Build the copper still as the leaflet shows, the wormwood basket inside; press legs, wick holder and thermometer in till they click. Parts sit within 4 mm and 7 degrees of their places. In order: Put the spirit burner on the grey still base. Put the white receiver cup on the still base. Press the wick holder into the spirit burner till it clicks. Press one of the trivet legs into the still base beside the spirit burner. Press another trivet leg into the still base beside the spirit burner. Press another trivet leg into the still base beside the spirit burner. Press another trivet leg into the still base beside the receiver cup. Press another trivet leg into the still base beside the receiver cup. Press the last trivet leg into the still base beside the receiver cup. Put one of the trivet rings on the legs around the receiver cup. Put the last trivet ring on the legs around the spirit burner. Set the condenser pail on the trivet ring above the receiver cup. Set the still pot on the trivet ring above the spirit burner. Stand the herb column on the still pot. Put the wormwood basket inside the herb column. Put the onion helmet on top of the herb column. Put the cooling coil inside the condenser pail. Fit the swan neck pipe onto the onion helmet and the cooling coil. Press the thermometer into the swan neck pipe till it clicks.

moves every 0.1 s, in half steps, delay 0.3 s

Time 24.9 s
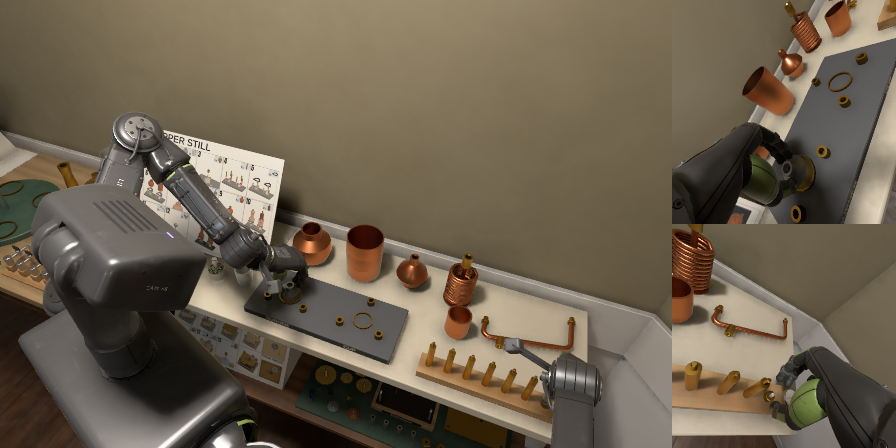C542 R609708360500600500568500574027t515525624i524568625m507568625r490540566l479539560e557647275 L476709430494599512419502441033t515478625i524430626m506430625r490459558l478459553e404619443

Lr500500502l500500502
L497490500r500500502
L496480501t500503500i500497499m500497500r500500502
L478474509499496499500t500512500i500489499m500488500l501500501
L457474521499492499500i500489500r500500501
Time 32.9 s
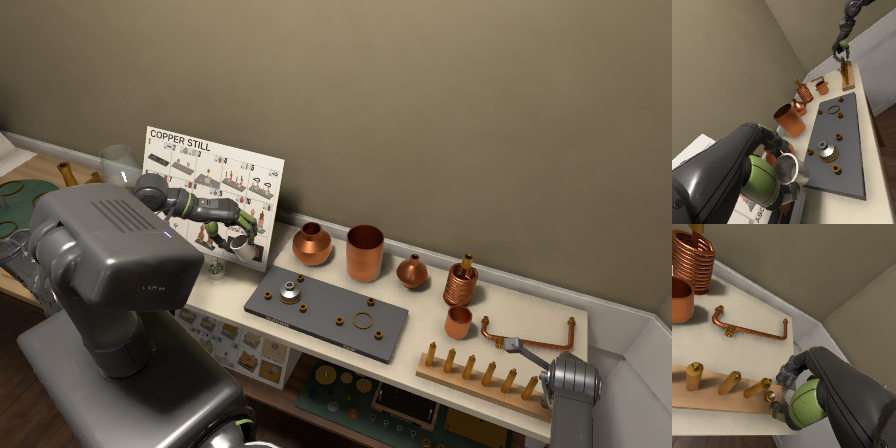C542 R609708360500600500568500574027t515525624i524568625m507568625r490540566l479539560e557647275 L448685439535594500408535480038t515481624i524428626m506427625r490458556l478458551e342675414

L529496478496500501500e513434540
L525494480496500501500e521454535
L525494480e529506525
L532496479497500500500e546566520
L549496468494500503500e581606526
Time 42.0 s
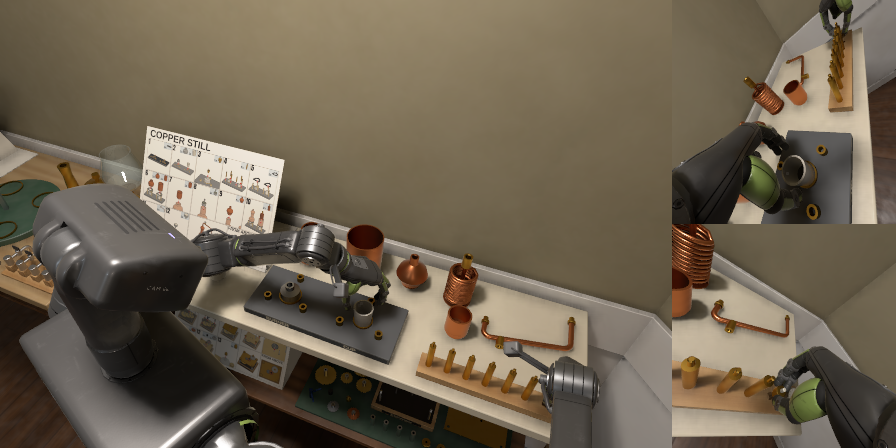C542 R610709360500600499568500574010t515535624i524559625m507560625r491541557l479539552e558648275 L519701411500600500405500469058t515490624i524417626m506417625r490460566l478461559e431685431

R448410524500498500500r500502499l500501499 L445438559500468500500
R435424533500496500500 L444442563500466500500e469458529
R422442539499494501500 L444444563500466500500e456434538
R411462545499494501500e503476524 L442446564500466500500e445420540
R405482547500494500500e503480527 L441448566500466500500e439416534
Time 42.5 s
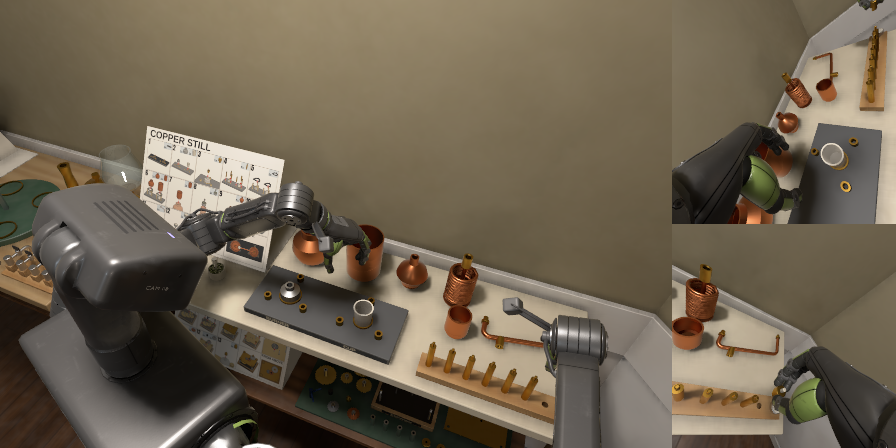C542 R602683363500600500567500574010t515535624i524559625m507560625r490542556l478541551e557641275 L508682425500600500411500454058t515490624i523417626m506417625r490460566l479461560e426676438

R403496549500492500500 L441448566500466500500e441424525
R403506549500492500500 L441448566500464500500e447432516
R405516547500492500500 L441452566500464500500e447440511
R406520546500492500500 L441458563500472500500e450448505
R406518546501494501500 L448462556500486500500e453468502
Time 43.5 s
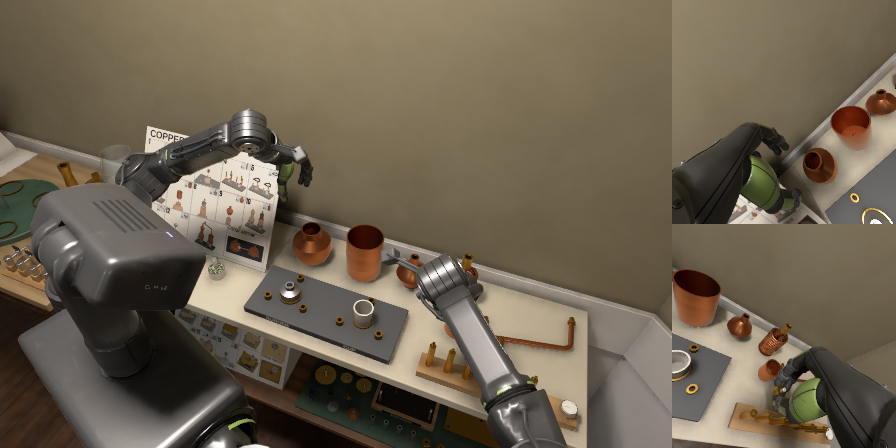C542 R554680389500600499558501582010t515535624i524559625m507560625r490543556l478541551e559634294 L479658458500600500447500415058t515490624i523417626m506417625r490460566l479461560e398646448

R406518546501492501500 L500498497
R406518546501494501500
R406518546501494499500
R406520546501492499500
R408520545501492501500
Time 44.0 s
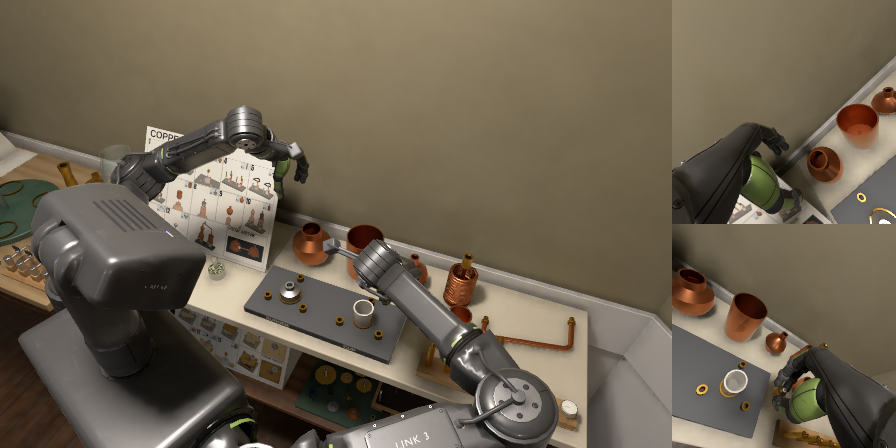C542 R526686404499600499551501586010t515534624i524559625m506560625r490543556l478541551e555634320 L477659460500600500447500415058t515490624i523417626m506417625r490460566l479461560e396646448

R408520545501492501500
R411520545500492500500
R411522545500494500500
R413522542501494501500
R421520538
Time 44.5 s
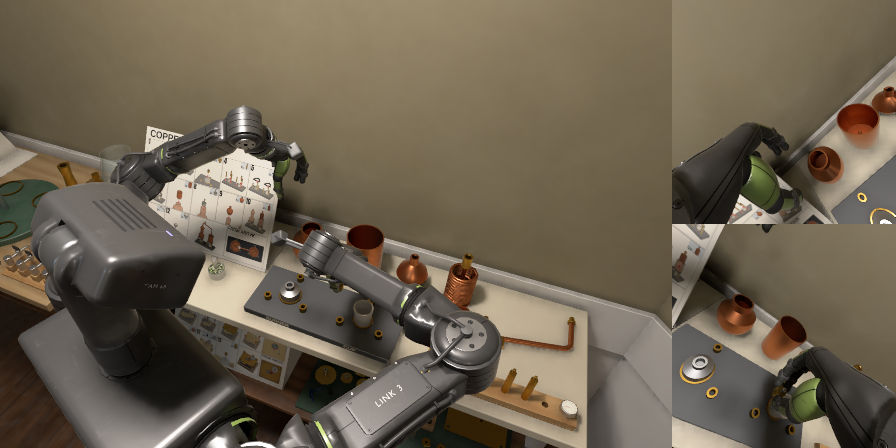C542 R501692417500600499545501589010t515534624i524559625m506560625r490543556l478541551e543637343 L477659460500600500447500415058t515490624i523417626m506417625r490460566l479461560e396646448

R434520531501498499500
R450518522e456530538
R467516514e475548523
R480512508501500501500e485544514
R491506503e491530505 Le500504500
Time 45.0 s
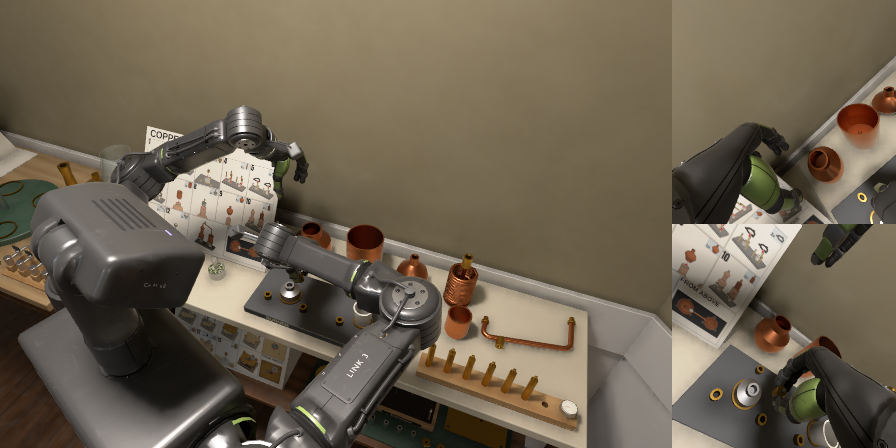C542 R481698427500600499541501591010t515534624i524559625m506560625r490543556l478541551e530639356 L477659460500600500447500415058t515490624i523417626m506417625r490460566l479461560e397646448

R497506497e499522501
Re499508501 Le497496503
hold
hold
hold
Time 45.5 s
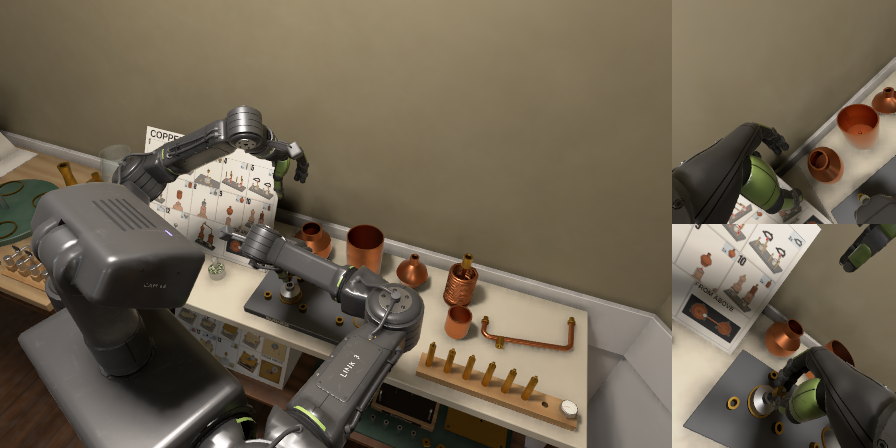C542 R476702430500600499541501591010t515534624i524559625m506560625r490543556l478541551e526649359 L478659460500600500447500415058t515490624i523417626m506417625r490460566l479461560e397647448

hold
hold
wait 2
L502498496
R503498494 L505498493
hold
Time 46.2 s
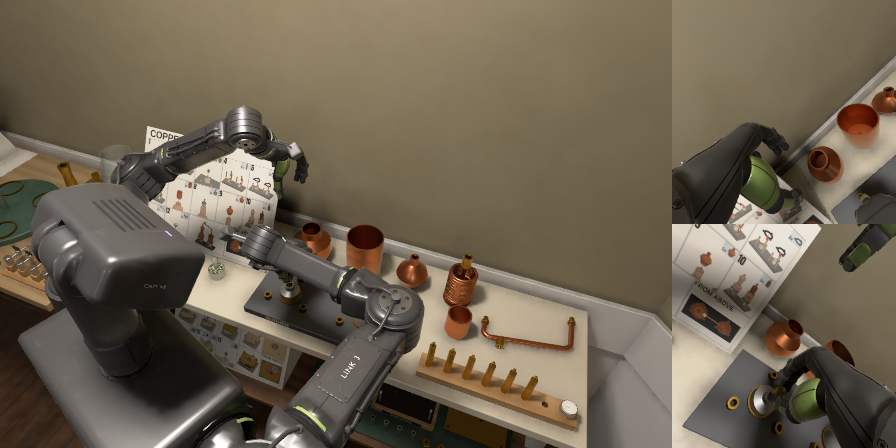C542 R476701430500600499541501591010t515534624i524559625m506560625r490543556l478541551e526649359 L477659460500600500447500415058t515490624i523417626m506417625r490460566l479461560e397646448

hold
R499498496 L499496496
hold
R499500496
R499502496
R499506496
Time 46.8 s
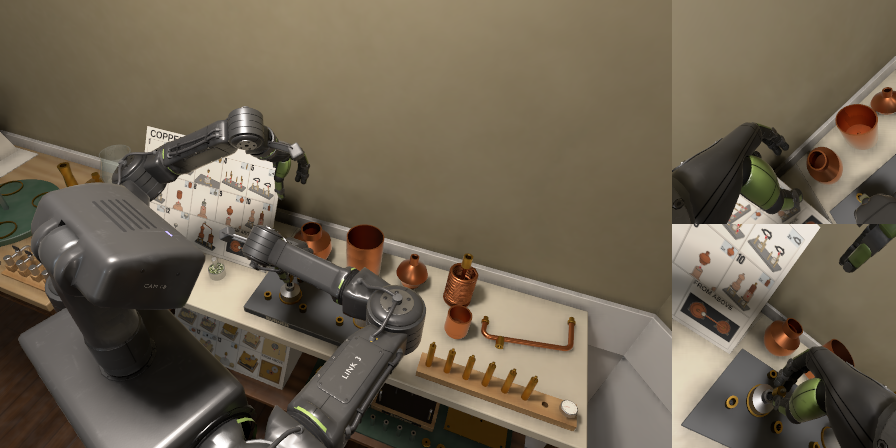C542 R476701430500600499541501591010t515534624i524559625m506560625r490543556l478541551e527649359 L478659460500600500447500415058t515490624i523417626m506417625r490460566l479461560e397646448

R497508497
R497508497
R499506496
R500506497
R500508497
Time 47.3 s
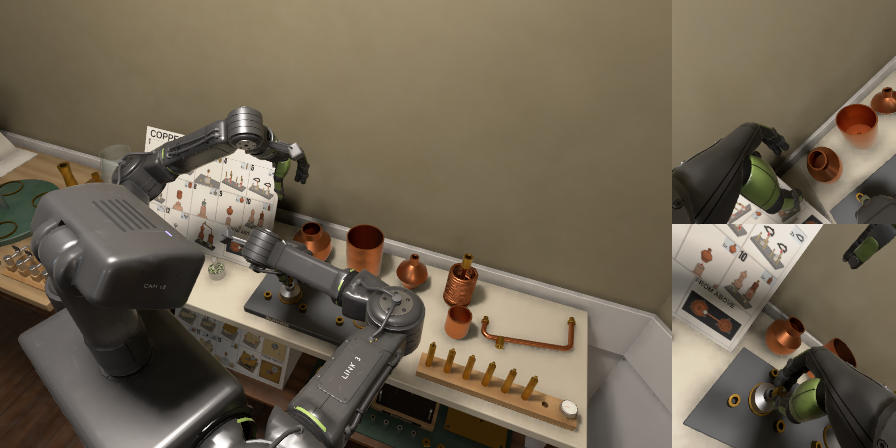C542 R476703429500600499541501591010t515534624i524559625m506560625r490543556l478541551e527650359 L478659460500600500447500415058t515490624i523417626m506417625r490460566l479461560e397646448

R500508497
R500510497
R500498497
hold
R500496497
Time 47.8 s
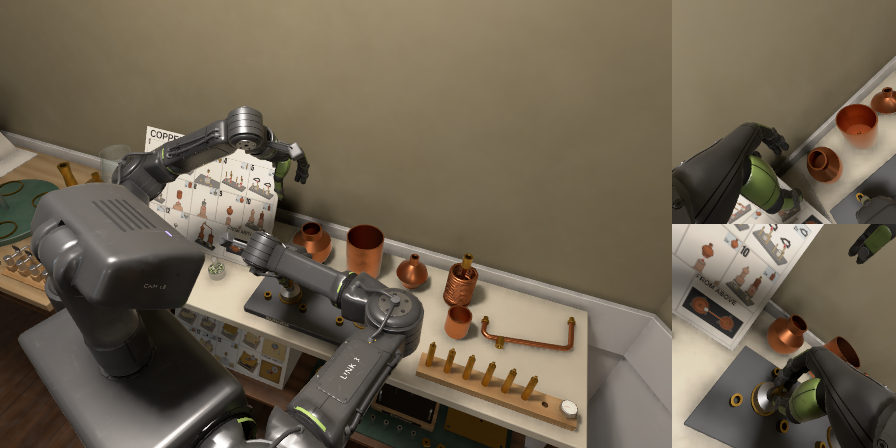C542 R476705429500600500541500591010t515534624i524558625m506559625r490543556l478541551e526651359 L478659460500600500447500415058t515490624i523417626m506417625r490460566l479461560e397646448

hold
hold
hold
Rm500495498
R500496497501500499500t500505498i499498499m500497499
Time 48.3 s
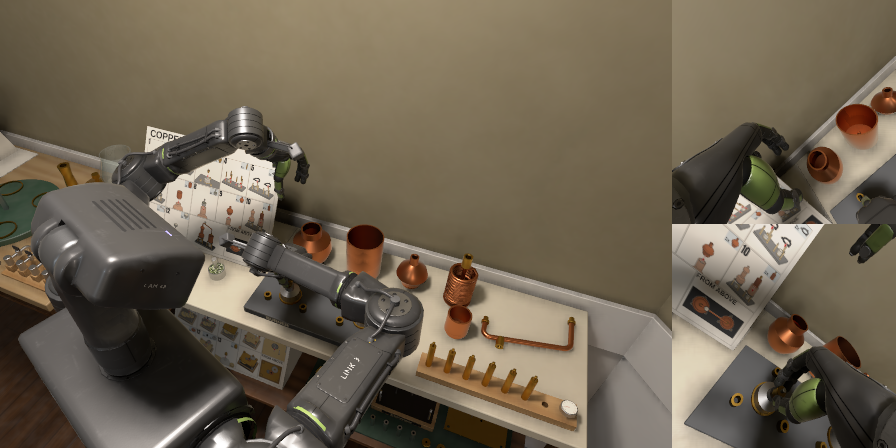C542 R476705429500600499541501591010t515534625i524558625m506559625r490543556l478541551e526651359 L478659460500600500447500415058t515490624i523417626m506417625r490460566l479461560e397646448

Rt500499500i500501500m500501500
Rt500498500i500502500m500502500
Rt500496500i500504500m500504500
Rt500496500i500504500m500504500
Rm500502500
Rm500501500r500499502l501498502
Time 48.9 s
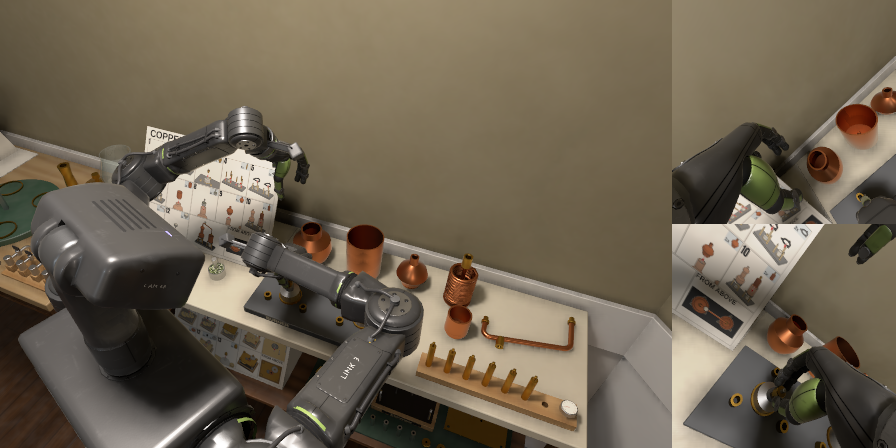C542 R476705429501600500541500591014t515532625i524560625m506561625r490543556l478541551e526651359 L478659460500600500447500415058t515490624i523417626m506417625r490460566l479461560e397646448

Ri500501500r500498506l500498505
R502494496r500499504
R500486494r500497504
R500482494501500499500r500499505l500501503
R500482494
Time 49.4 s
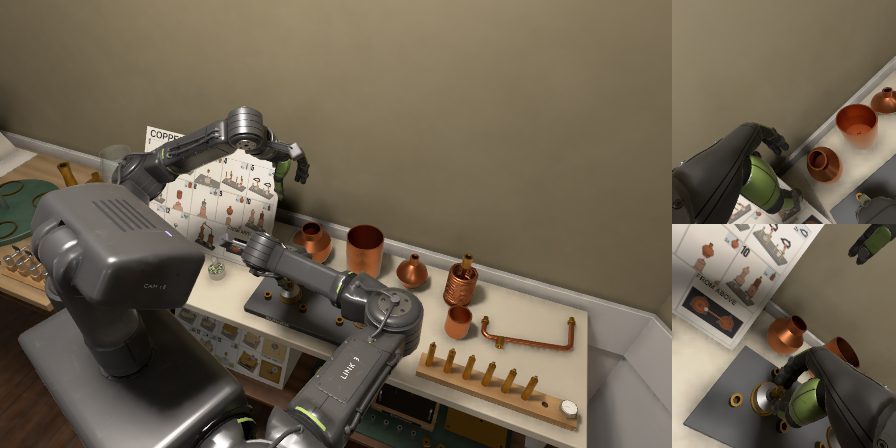C542 R476705429501600500541500591021t515528625i524564625m506565625r490541560l478539554e526651359 L478659460500600500447500415058t515490624i523417626m506417625r490460566l479461560e397646448

R500486494r500501503l501500502
Rl501500501
Rr500500501l500500501
Rt500506500i500496500m500495500l500499502
hold
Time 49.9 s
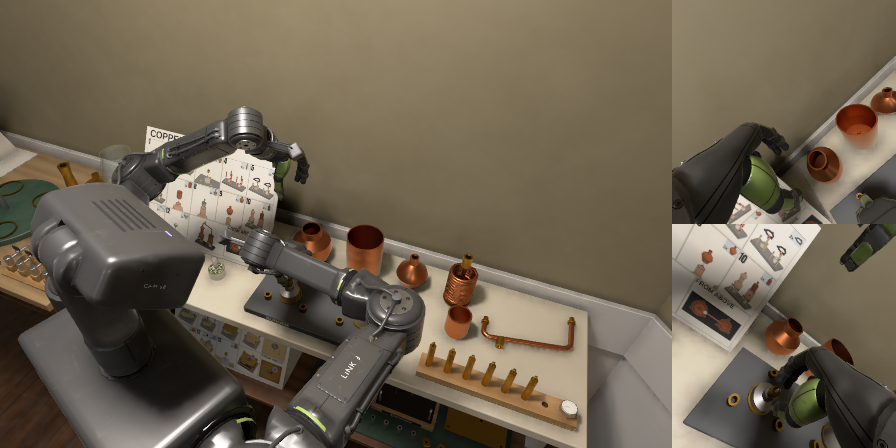C542 R476702429501600500541499591021t515528625i524564625m506565625r490540565l478540558e527649359 L478659460500600500447500415058t515490624i523417626m506417625r490460566l479461560e397646448

Rt500506500i500496500m500495500
Rt500505500i500495500m500495500
Rt500504500
Rt500503499i500499500m500499499
R500500497t501507498i499497499m500497498r500500498l501501498
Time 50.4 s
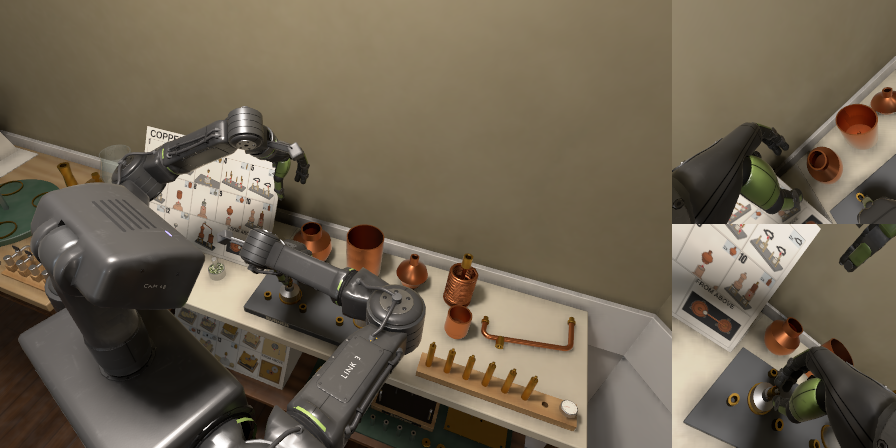C542 R476702429501600500541499591008t515535625i524559625m506558626r490540566l478539560e527649359 L478659460500600500447500415058t515490624i523417626m506417625r490460566l479461560e397646448

R500508497t500501500i500498500m500499500r499500500l501500500
R500514497t500499501
R500518497t500499500i500501500m500501500r500500501e497524500
R499520496t500499500i500499500m500501501e499530499
R499518496
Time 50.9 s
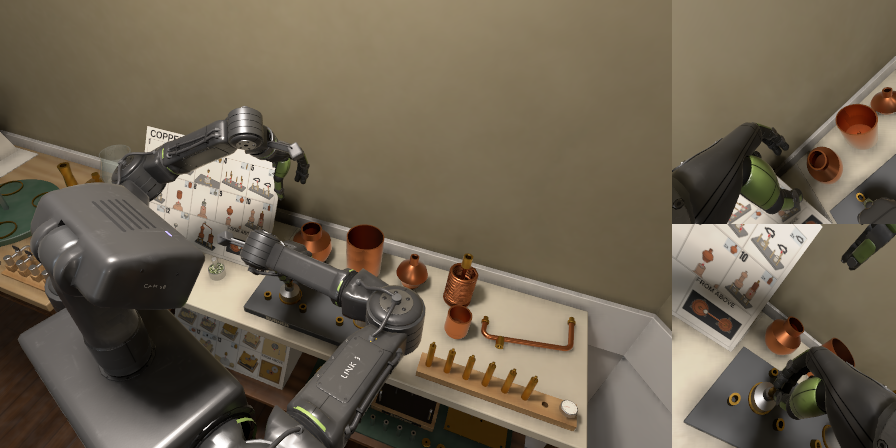C542 R476703429501600501541499591001t515540624i524556625m506555625r490540565l479539559e527649359 L478659460500600500447500415058t515490624i523417626m506417625r490460566l479461560e397646448

R499510496
R499492499m501504503e501508499
R499480496e501504499
R500480494
Rm500500499
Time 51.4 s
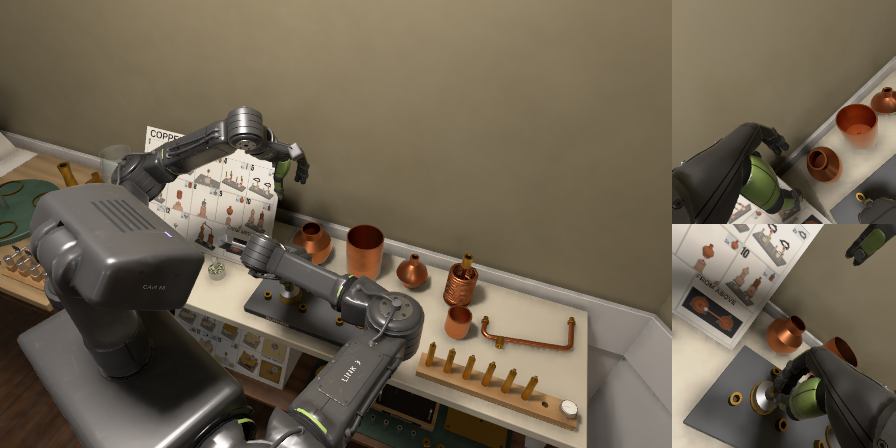C542 R476705429501600501541499591001t515538624i524555625m506554624r490540566l479539560e527653359 L478659460500600500447500415058t515490624i523417626m506417625r490460566l479461560e397646448

Rm500499499
hold
Rt500493500i500508500m500507500
Rt500488500i500513500m500512500
Rt500489500
hold
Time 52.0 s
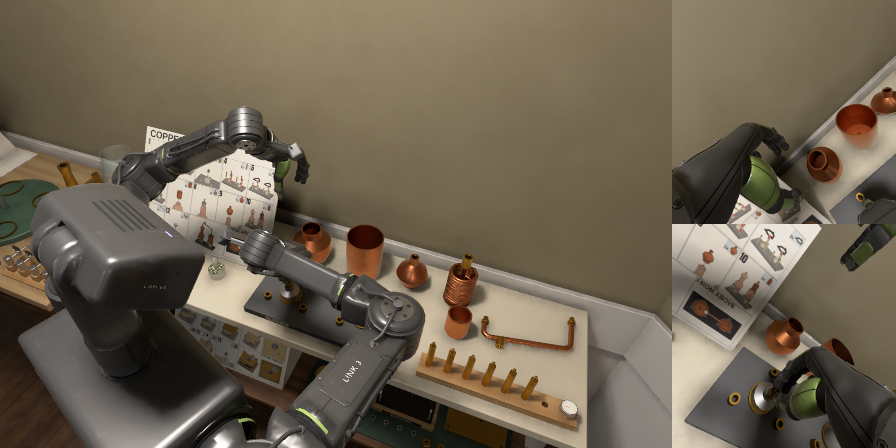C542 R476702428501600500541499591002t515538624i524555625m507556625r490540566l479539560e527653359 L478659460500600500447500415058t515490624i523417626m506417625r490460566l479461560e397646448

hold
hold
R500496497
R500484497
R504470496
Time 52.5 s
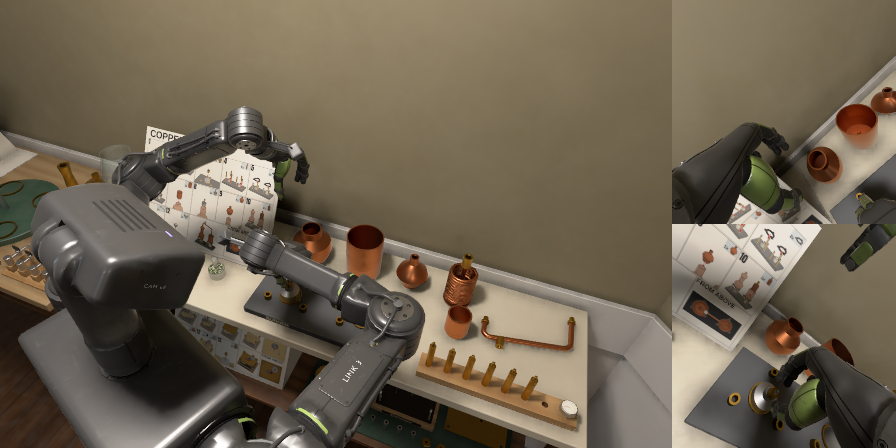C542 R476702428501600500541499591027t515526624i524568625m507568625r490540566l479539560e527653359 L478659460500600500447500415058t515490624i523417626m506417625r490460566l479461560e397646448

R520454487
R542448475501500501500t500502500i500499500m499499500
R568458462504504504500t500506499i499497499m499497499r500500499l500500499
R587474452507508507500t500501500i500499500m500499500r499500500
R595484447511514512500t500504499i500498499m500498499r500500499e574520415
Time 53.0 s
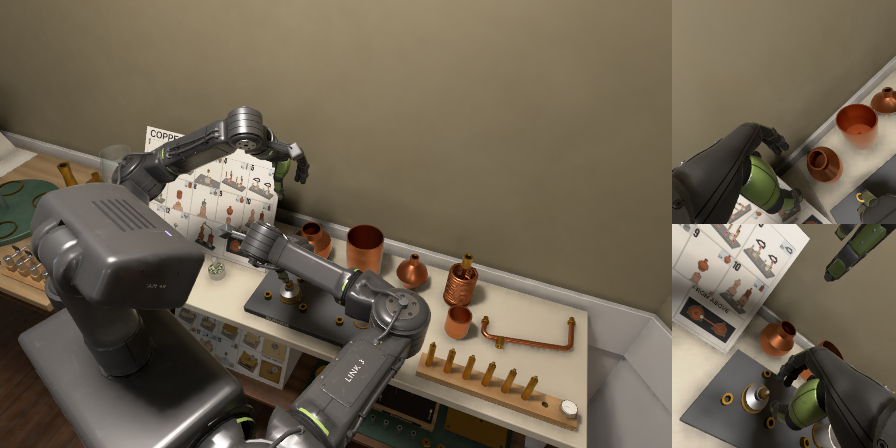C542 R480694426501600501541499591027t515526624i524568625m507568625r490540566l479539560e531648356 L478659460500600500447500415058t515490624i523417626m506417625r490460566l479461560e397646448

R597490446514516515500t500499500i500501500m500501500r500500501e573528402 Le501502501
R597494446515518516500t500503500i500499500m500498500r500500499
R594498446515518516500t501506499i499498500m500497500r500500497l500500498
R594492446516518515500m500497499l501500497
R594498446515516513500t500496501i500500501m500501501r500500502l500500501
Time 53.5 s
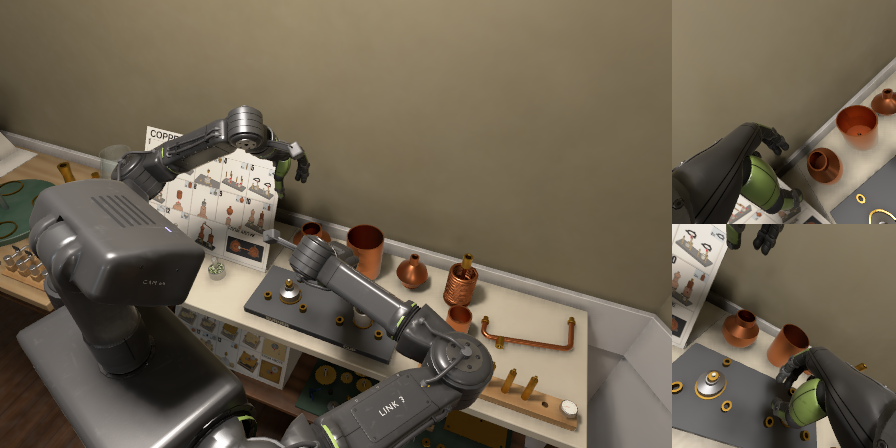C542 R502690415492599510551495586021t515530624i524566625m506566625r490540566l479539559e547650338 L478659460500600500447500415058t515490624i523417626m506417625r490460566l479461560e397645448

R594498446514516515500r500500502
R595498447515518516500t499494501m500502501r500500502l500500502
R595498447515518516500
R594498446516518515500
R594498446516518515500
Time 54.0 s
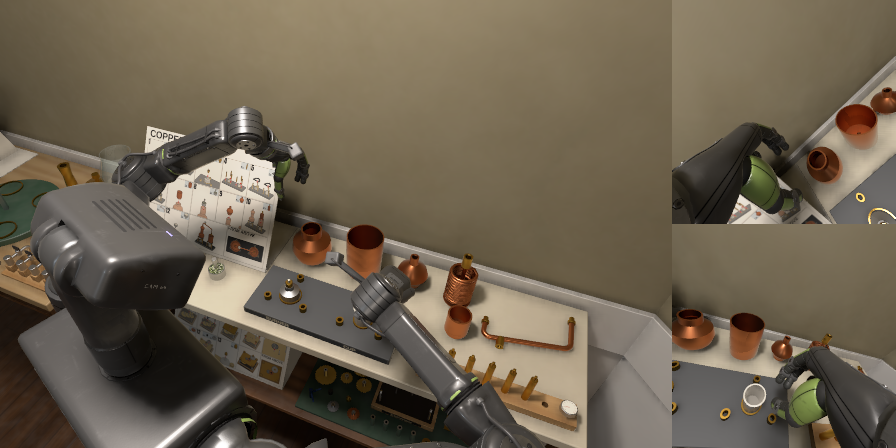C542 R528689401481595527565492575021t515529624i523565626m506565626r490540565l478539559e558655306 L478658460500600500447500415058t515490624i523417626m506417625r490460566l479461560e397646448

R593498447515518516500
R594498448515518516500
R593498447515516513500
R593498447515516513500
R593498447516518515500
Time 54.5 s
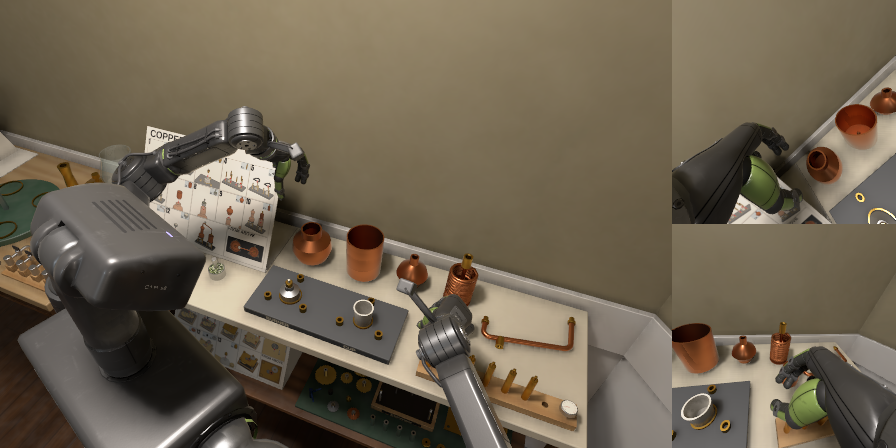C542 R553689387474586544578493562022t515528624i523565626m506566625r490540566l479539559e557657277 L478658459500600500447500415058t515490624i523417626m506417625r490460566l479461560e397646448

R593502447515518516500
R591504448515518516500
R591506448515516513500
R588512451512514510500
R578516458507510507500
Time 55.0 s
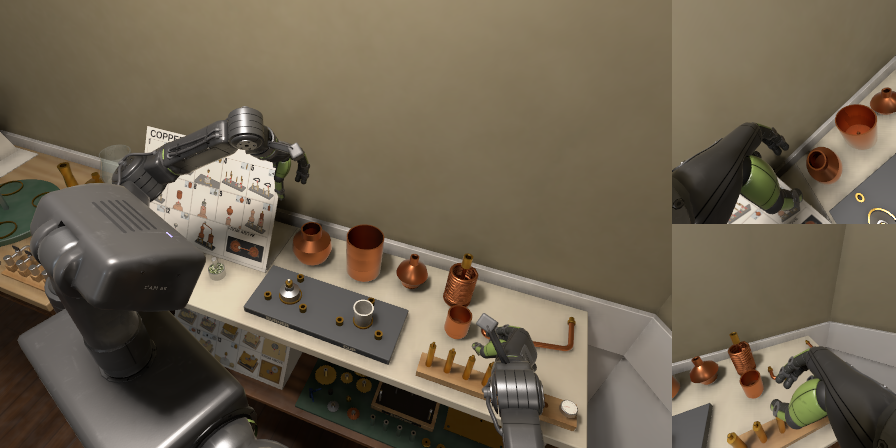C542 R579689374471574560588497547022t515528624i523565626m506566625r490540566l479539559e552654260 L478658459500600500447500415058t515490624i523417626m506417625r490460566l479461560e397646448

R564520466503504503500
R538522479
R513520491
R500510497
hold
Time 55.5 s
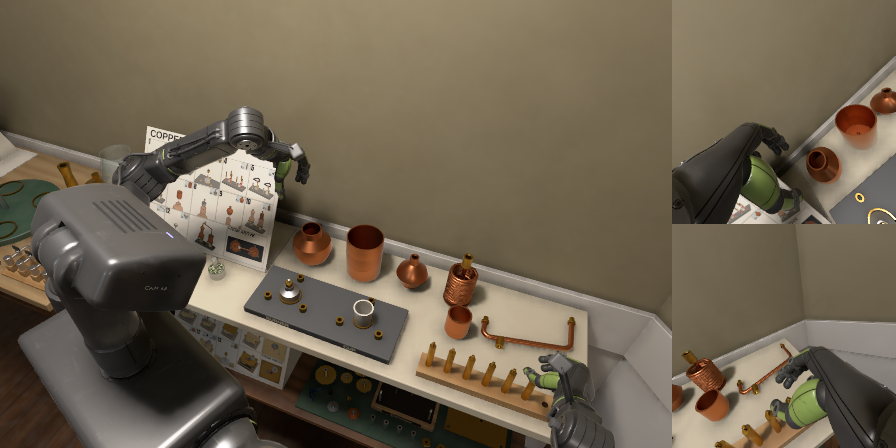C542 R601694362471567568592500539022t515528624i523565626m506566625r490540566l479539559e550655257 L478658459500600500447500415058t515490624i523417626m506417625r490460566l479461560e397646448

hold
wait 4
R496496501
R494496503
hold
hold
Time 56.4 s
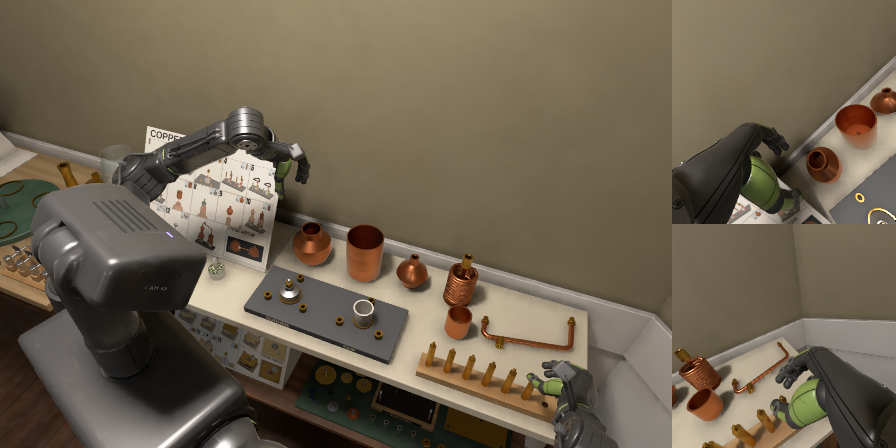C542 R601696362471568568592500539022t515528624i523565626m506566625r490540566l479539559e550655257 L478658459500600500447500415058t515490624i523417626m506417625r490460566l479461560e397646448

hold
R497506503500498500500
R496516504499498501500
R497530503
R497538500e503504506
